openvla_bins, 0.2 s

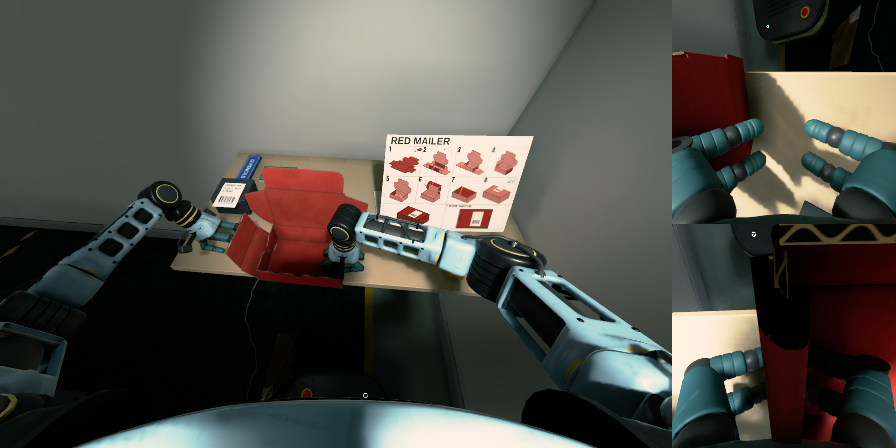R 22 132 689, 0 61 79, -99 -9 7, 3, tips 19 -9 108, 19 10 106, -19 11 107, -19 -8 108. L -305 67 670, 49 58 65, -86 23 46, 35, tips 19 26 110, 19 -25 110, -19 -25 110, -19 25 109. Base. Head 0 52. Camera 617, 0 -62 -79

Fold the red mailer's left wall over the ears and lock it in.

128 128 128 128 128 128 0 128 128 128 128 128 128 128 128 128 128 128 128 144 124 121 125 141 118 80 128 128 128 128 128 128 128 128 128 128 128 128 128 128 128 128 128
